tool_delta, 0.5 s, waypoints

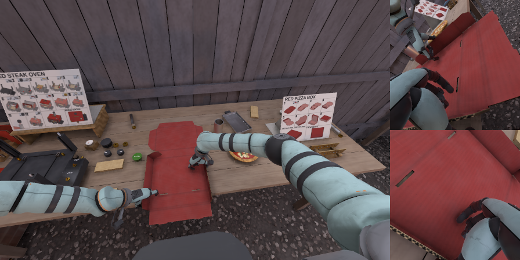R 30 673 392, 40 92 -2, -92 40 4, 40, tips 13 3 97, 13 75 98, 5 37 62. L -200 673 232, 9 99 6, -80 11 -59, 40, tips 13 -3 97, 13 -76 98, 5 -37 63. Base. Head -8 44. Camera 695, 0 71 71, 100 0 0

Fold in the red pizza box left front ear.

R500500503501500500501t500500500i500505500m500500500 L507477504500496462501i500500500m500501500
